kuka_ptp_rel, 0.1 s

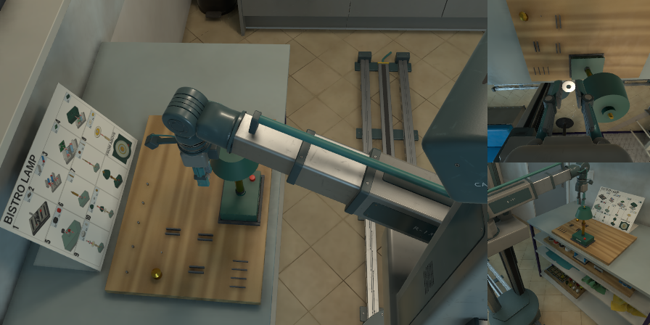R joints -75 102 98 98 0 -102 -15, 212 622 286, 0 0 -100, 100 1 0, 23. Torso joints 707. Base. Camera -320 394 1218, 52 13 -85, 11 -99 -8

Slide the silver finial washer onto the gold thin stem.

PTP_REL {A1 1.81, A2 0.88, A3 -1.3, A4 -1.3, A5 -0.01, A6 -0.88, A7 -1.82}
GRIP(12.6)
